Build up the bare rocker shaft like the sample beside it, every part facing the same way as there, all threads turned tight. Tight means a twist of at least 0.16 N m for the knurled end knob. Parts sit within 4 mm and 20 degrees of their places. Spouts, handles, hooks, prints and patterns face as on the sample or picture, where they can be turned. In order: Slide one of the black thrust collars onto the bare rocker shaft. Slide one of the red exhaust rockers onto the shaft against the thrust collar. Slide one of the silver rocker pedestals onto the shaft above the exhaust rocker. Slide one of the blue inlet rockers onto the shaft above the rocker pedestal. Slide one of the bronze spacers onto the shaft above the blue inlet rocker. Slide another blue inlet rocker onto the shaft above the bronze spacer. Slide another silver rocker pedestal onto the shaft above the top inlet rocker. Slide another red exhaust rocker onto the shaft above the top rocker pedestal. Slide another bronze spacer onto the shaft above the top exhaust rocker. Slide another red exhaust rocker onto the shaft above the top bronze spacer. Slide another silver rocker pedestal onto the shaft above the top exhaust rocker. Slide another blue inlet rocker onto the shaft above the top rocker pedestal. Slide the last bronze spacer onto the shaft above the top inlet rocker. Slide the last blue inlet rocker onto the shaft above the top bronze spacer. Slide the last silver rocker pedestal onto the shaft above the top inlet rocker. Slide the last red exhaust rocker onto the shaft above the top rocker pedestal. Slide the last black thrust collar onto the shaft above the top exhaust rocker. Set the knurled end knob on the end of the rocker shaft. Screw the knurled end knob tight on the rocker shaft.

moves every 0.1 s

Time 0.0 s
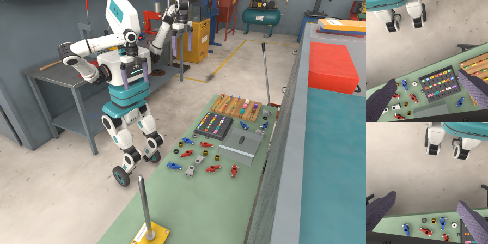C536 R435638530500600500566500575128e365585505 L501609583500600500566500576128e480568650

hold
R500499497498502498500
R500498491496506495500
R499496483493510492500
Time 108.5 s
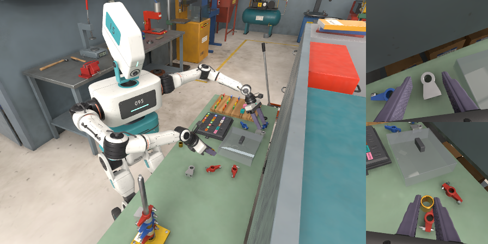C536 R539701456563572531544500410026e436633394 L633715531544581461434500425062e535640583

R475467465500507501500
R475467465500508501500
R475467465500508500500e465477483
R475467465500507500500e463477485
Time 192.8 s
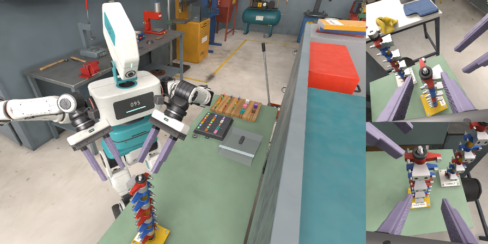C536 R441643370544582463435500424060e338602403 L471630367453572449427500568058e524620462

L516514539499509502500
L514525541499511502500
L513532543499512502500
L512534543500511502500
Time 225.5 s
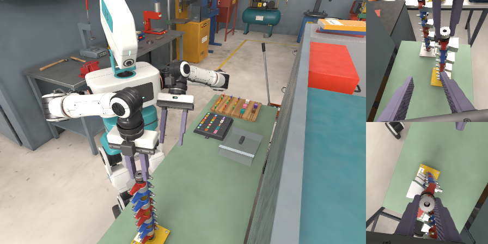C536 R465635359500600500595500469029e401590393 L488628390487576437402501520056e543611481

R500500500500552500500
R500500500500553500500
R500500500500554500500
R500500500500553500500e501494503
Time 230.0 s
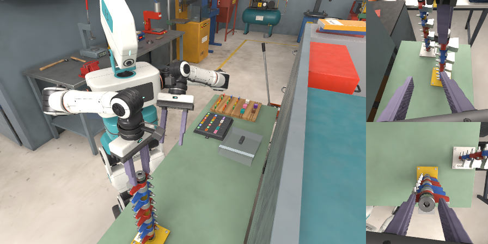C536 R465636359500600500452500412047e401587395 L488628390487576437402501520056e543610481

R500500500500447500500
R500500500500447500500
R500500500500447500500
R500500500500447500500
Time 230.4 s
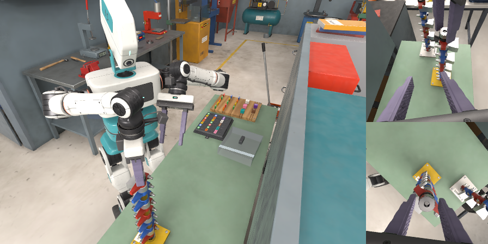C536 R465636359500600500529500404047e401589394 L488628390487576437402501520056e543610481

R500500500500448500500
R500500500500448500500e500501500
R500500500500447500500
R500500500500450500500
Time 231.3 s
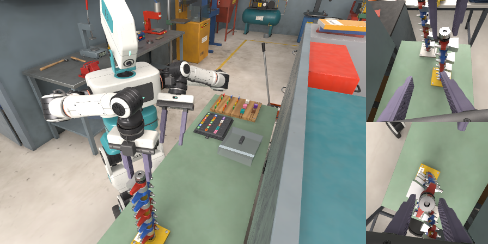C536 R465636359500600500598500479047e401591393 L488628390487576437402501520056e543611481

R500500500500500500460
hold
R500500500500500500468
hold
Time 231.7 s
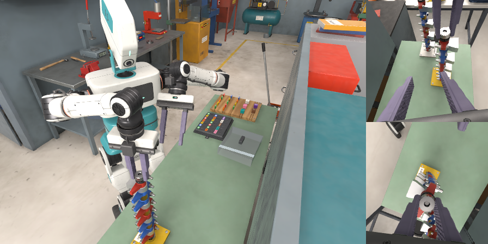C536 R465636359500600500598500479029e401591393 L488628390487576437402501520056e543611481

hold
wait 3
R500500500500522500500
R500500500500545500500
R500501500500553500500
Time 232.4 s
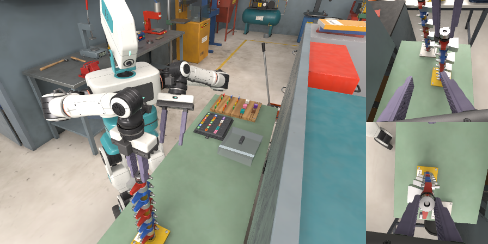C536 R465636359500600500581500441029e401590393 L488628390487576437402501520056e543611481

R500501500500553500500
R500501500501553500500e500494503
R500501500501553500500
R500501500500553500500
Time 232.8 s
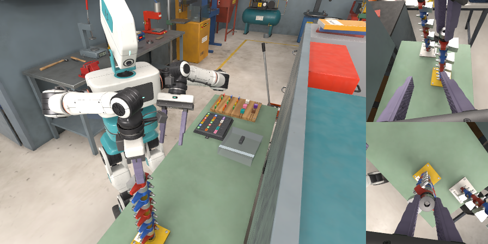C536 R465636360500600500514500401029e401588394 L488628390487576437402501520056e543610481

R500501500500554500500
R500501500500554500500
R500501500500553500500
R500500500500553500500
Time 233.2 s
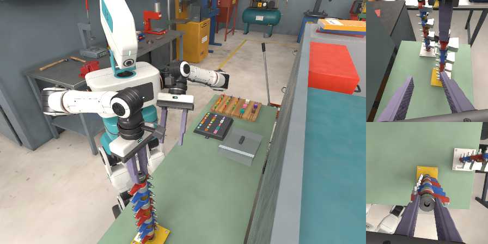C536 R465636360500600500439500421029e401587395 L488628390487576437402501520056e543611481

R500500500500554500500
R500500499500554500500e501494504
R500500499500553500500
R500500499500553500500
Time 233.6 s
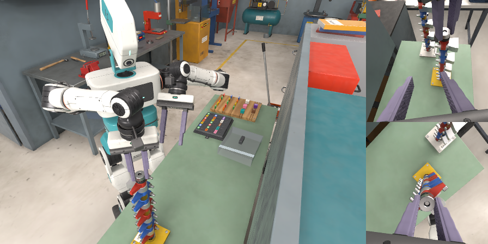C536 R465636360500600500401500489029e401585396 L488628390487576437402501520056e543610481

R500500499500553500500
R500500499500553500500
R500500499500554500500
R500500499500554500500
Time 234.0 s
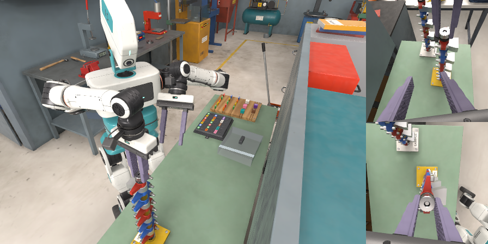C536 R465636360500600500423500564029e402583397 L488628390487576437402501520056e543610481

R500500499500552500500e501493506
R500500499500545500500
R499500500500535500500
R499500500500520500500
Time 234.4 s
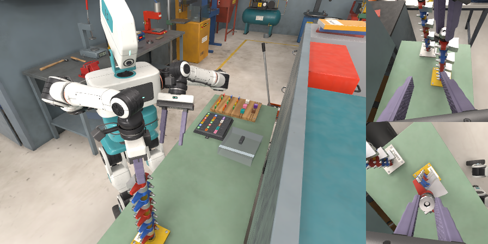C536 R465636360500600500471500596030e402581399 L488628390487576437402501520056e543610481

R500500500500508500500
hold
hold
R500500500500502500540
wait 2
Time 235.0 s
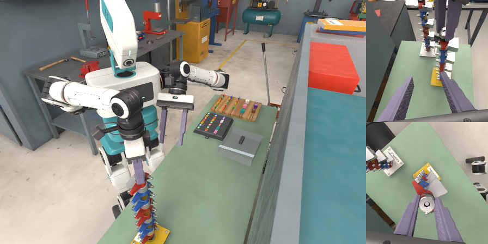C536 R465636360500600500473500596030e402581399 L488628390487576437402501520056e543610481

hold
hold
hold
hold
hold
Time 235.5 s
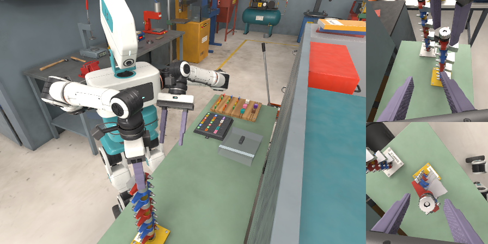C536 R465636360500600500475500597070e402581399 L488628390487576437402501520056e543610481

R500495500
R500486500
R502479505500499500500
R504477512500496500500
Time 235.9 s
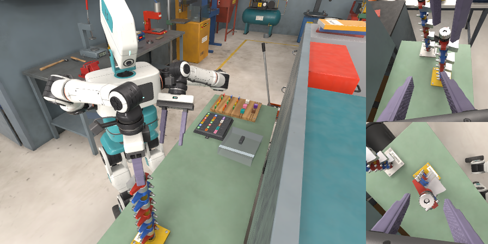C536 R465631360500600500474500597070e404580401 L488628390487576437402501520056e543610481

R508482523500491500500
R512490535500486500500
R514495542500484500500
R514497542500484500500
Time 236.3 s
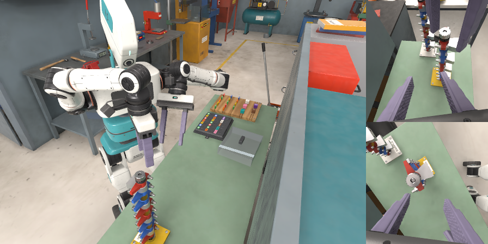C536 R470625374500600500457500590070e403575405 L488628390487576437402501520056e543610481

R511499535500487500500
R508499524501491500500
R505499514501494500500
hold
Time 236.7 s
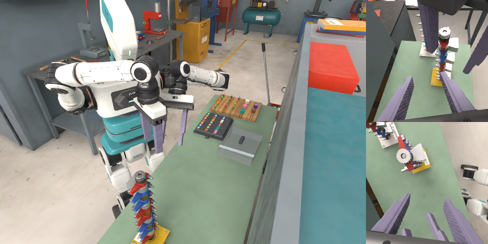C536 R474625385500600500444500583070e404573407 L488628390487576437402501520056e543610481

hold
hold
hold
hold
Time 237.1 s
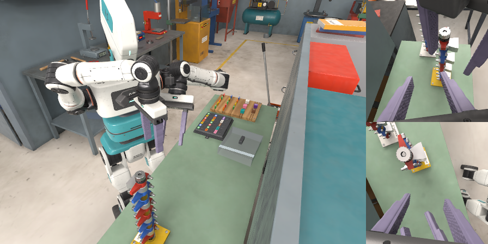C536 R474625386500600500443500582070e404573407 L488628390487576437402501520056e543610481

hold
hold
hold
hold
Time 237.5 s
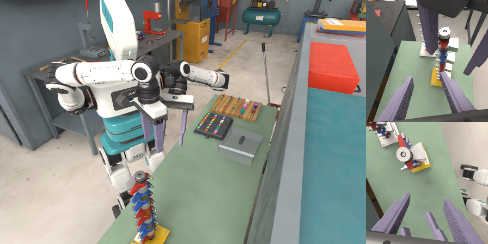C536 R474625385500600500443500582070e404573407 L488628390487576437402501520056e543610481

hold
hold
hold
hold
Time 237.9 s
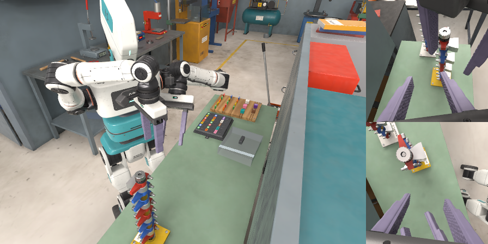C536 R474625385500600500443500583070e404573407 L488628390487576437402501520056e543610481

done
